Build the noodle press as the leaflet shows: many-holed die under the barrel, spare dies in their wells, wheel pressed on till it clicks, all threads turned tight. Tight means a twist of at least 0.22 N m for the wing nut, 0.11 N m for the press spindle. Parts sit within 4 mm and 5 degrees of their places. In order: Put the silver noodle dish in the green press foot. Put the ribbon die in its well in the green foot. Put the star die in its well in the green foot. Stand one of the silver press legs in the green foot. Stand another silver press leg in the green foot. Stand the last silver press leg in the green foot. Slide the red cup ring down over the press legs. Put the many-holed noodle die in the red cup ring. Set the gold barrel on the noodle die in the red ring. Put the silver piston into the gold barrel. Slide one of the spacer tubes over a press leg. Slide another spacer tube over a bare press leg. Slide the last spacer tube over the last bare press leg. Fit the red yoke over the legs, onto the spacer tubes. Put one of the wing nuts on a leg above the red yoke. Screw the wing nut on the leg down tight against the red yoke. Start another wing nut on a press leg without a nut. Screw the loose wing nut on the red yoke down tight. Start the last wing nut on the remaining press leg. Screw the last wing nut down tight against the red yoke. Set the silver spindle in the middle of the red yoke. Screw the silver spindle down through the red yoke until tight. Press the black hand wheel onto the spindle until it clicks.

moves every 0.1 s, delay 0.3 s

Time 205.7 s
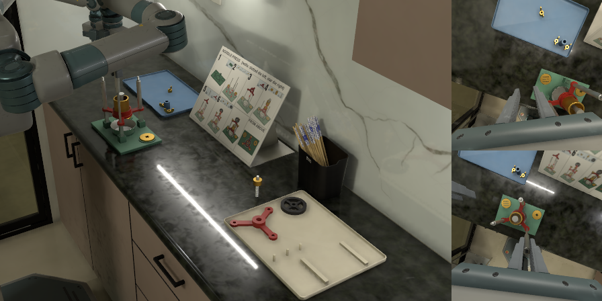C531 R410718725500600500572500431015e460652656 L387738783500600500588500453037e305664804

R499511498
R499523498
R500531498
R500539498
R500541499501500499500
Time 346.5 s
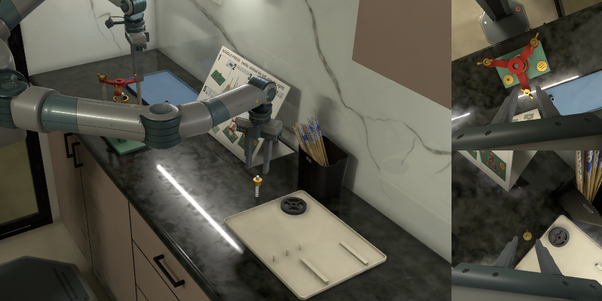C531 R526759647500600500589501454047e460691593 L423731753500600501460500592049e353648799

hold
hold
L498499500500525500460e502507502
L498500500500550500460
L498500500500569500460
L499500501500575500483e504521508
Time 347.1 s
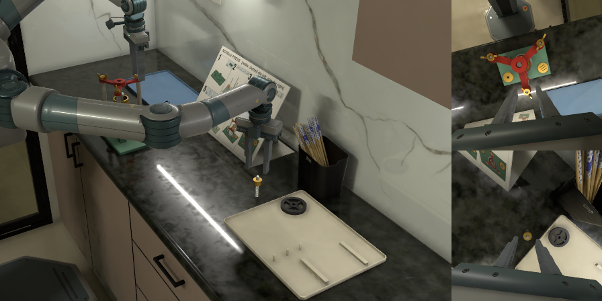C531 R526759647500600500589501454047e460691593 L423731753500600501454500589049e353647799

L499500501500576500500
L499500501500576500500
L499500501501577500500
L499500501501577500500e505518504
L499500501501577500500
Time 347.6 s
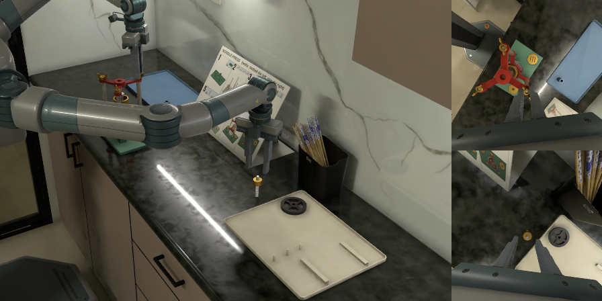C531 R526759647500600500589501454047e460691593 L423731753500600500535500594016e354653802

L499500501501576500500
L499500501501576500500
L499500501501576500500e505515502
L499500501501577500500
L499500501501577500500
